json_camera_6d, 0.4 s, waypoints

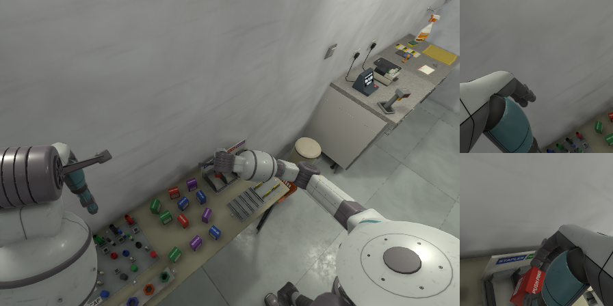R -61 71 1220, -8 58 81, 5 -81 58, 46, tips 21 24 153, 33 91 155, 9 91 154. L -356 75 544, -8 58 81, 63 66 -41, 119, tips 21 14 152, 30 -130 154, 6 -130 154. Base. Camera 1197, 8 -59 -81
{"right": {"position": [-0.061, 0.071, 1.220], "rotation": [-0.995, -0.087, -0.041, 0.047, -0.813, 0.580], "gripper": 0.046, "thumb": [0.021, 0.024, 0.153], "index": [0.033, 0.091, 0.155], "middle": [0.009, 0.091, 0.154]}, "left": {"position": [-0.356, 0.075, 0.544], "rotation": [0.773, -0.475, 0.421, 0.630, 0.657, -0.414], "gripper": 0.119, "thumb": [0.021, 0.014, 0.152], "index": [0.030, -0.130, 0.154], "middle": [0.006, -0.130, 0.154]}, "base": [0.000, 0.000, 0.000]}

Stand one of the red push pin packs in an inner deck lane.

{"right": {"position": [-0.006, 0.018, 1.265], "rotation": [-0.871, -0.431, 0.235, 0.486, -0.691, 0.535], "gripper": 0.032, "thumb": [0.022, 0.035, 0.151], "index": [0.033, 0.084, 0.154], "middle": [0.009, 0.086, 0.153]}, "left": {"position": [-0.355, 0.074, 0.544], "rotation": [0.773, -0.475, 0.421, 0.630, 0.657, -0.414], "gripper": 0.119, "thumb": [0.021, 0.014, 0.152], "index": [0.030, -0.130, 0.154], "middle": [0.006, -0.130, 0.154]}, "base": [0.000, 0.000, 0.000]}
